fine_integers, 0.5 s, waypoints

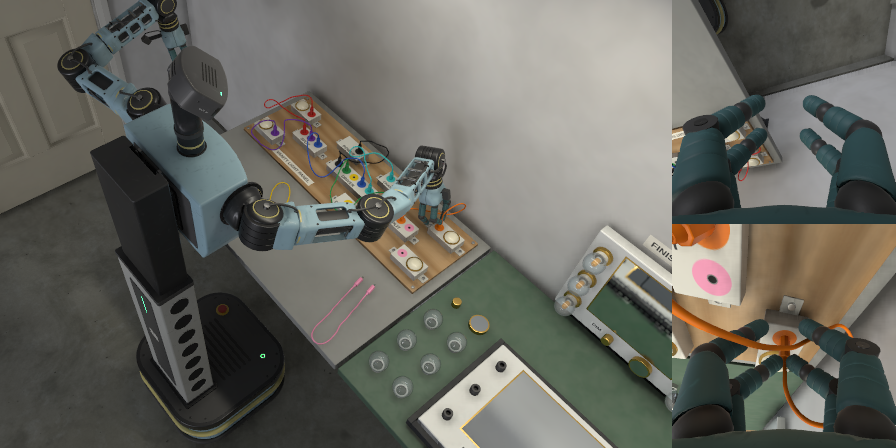R 626 -341 68, 7 -29 -95, 97 24 0, 26, tips 19 -21 131, 19 21 131, -19 9 127, -19 -8 127. L 337 528 228, 13 -5 -99, 33 95 0, 33, tips 19 25 131, 19 -25 131, -19 -25 131, -19 24 131. Base. Camera -440 -940 1500, 45 42 -79, 74 -66 7
62645,-34138,6767,17862,22738,-2753,2605,1860,-2119,13113,1857,2106,13112,-1857,916,12675,-1857,-838,12656,33674,52802,22829,4972,29616,-369,3308,1861,2462,13112,1857,-2467,13102,-1857,-2496,13128,-1857,2435,13114,0,0,0

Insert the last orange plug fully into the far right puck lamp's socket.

62532,-34244,7651,17937,22805,-2701,2621,1860,-2125,13110,1857,2103,13106,-1857,-671,11929,-1857,726,11900,33656,52788,22871,4972,29613,-372,3309,1861,2466,13108,1857,-2477,13097,-1857,-2500,13130,-1857,2425,13120,-1,-1,-2
